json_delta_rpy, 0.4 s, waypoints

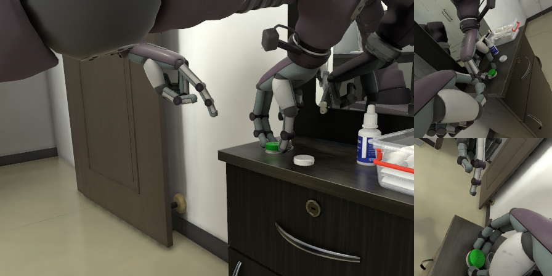R 681 -428 640, -1 2 -100, 55 84 1, 26, tips 15 21 140, 24 63 141, 6 61 141, -9 36 58, -23 35 52. L 646 -242 677, 7 -18 -98, -39 90 -19, 0, tips 35 -88 105, 29 -117 140, 5 -31 67, -9 -29 61, -21 -31 56. Camera 92 -680 789, 81 54 -21, 55 -84 -4

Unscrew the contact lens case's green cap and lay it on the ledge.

{"right": {"position": {"x": -0.1, "y": -0.2, "z": -0.2}, "grip": 0.32, "thumb": {"thumb_x": 0.0, "thumb_y": -5.0, "thumb_z": 0.0}, "index": {"index_x": 0.0, "index_y": 5.5, "index_z": 0.1}, "middle": {"middle_x": 0.0, "middle_y": 7.0, "middle_z": 0.0}, "ring": {"ring_x": 0.0, "ring_y": -4.2, "ring_z": 9.0}, "little": {"little_x": 1.1, "little_y": -3.7, "little_z": 7.8}}, "left": {"position": {"x": 0.0, "y": -0.2, "z": -0.1}, "thumb": {"thumb_x": 0.0, "thumb_y": -0.2, "thumb_z": -0.2}, "index": {"index_x": -0.1, "index_y": -0.1, "index_z": 0.0}, "middle": {"middle_x": 0.0, "middle_y": 0.0, "middle_z": -0.1}, "ring": {"ring_x": -0.1, "ring_y": 0.0, "ring_z": -0.1}, "little": {"little_x": 0.0, "little_y": 0.0, "little_z": -0.1}}}
